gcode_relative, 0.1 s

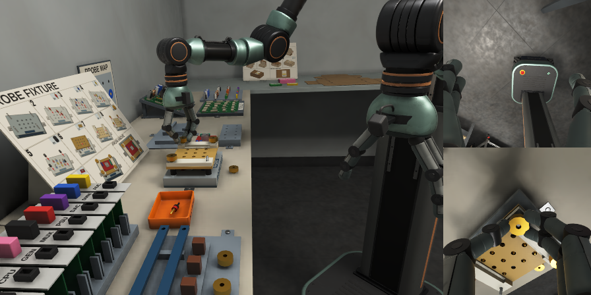R 535 -365 80, 0 0 -100, -99 -11 0, 15, tips 0 -17 144, 12 16 145, -12 15 146. L 484 182 114, 0 0 -100, 0 -100 0, 126, tips 0 75 145, 12 -74 147, -12 -74 147. Base. Camera 941 364 348, -56 -75 -35, -79 61 -5

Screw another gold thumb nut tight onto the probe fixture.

T1 G91 G1 X0.0 Y0.0 Z0.0 A0.0 B0.0 C0.5 S15.9
T1 M100 (thumb) 0.0 -3.4 0.7
T1 M100 (index) 0.0 2.8 0.7
T1 M100 (middle) 0.0 2.7 0.7
